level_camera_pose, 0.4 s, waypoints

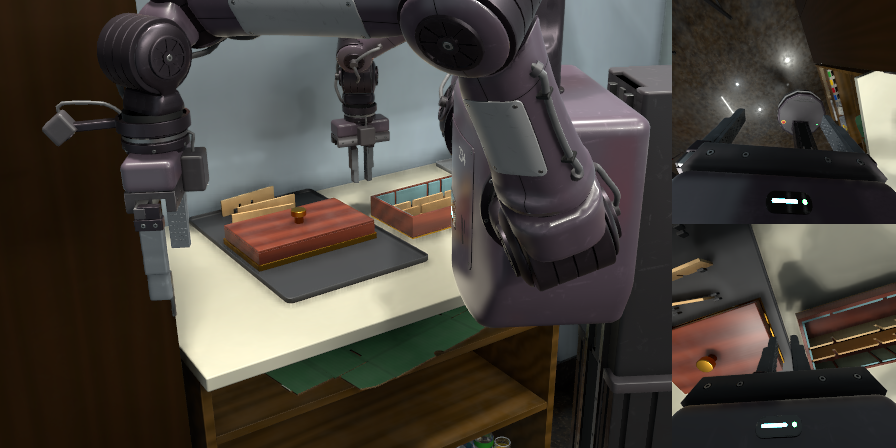R 32 577 1635, 0 100 0, 94 0 33, 18. L -179 352 762, 0 100 0, -2 0 100, 110. Base. Camera 682, -1 39 92, 100 4 0
R508644659500600500594500533018 L455588440500600500498500600110 B500500500

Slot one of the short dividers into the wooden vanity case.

R493645658500600500571500570018
